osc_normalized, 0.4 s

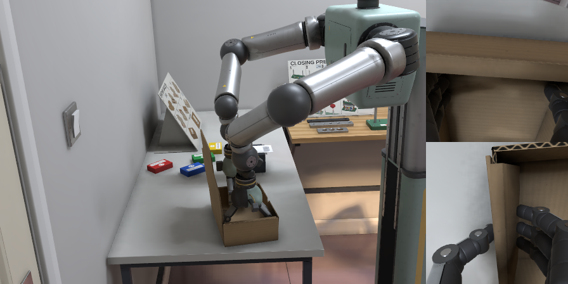R 458 -58 835, -1 0 -100, -5 100 0, 20, tips 0 -7 142, 23 31 146, 0 31 146, -23 31 146. L 450 130 819, 0 -3 -100, 100 5 -1, 122, tips 0 70 145, 23 -69 146, 0 -69 147, -23 -69 147. Base. Camera 656 1471 1598, -8 -94 -34, -99 11 -6

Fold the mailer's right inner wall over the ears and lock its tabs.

[0.000, 0.000, 0.000, 0.000, 0.000, 0.000, 0.95, 0.000, 0.000, 0.000, 0.000, 0.000, 0.000, 0.000, 0.000, 0.000, 0.000, 0.000, 0.000, 0.000, -0.002, 0.000, 0.000, 0.000, 0.000, -0.99, 0.000, 0.000, 0.000, 0.000, 0.000, 0.000, 0.000, 0.000, 0.000, 0.000, 0.000, 0.000, 0.000, 0.000, 0.000]
